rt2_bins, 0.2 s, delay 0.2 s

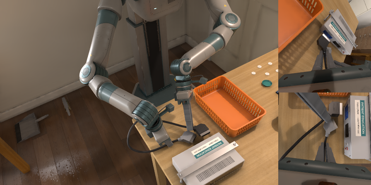R 681 -381 15, 6 29 -96, 98 -19 0, 8. L 685 -272 46, 54 -24 -80, 56 -61 56, 14. Camera 1153 -653 914, -65 25 -72, 49 86 -14

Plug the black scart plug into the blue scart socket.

0 127 123 128 129 128 128 195 128 128 128 128 128 128 255
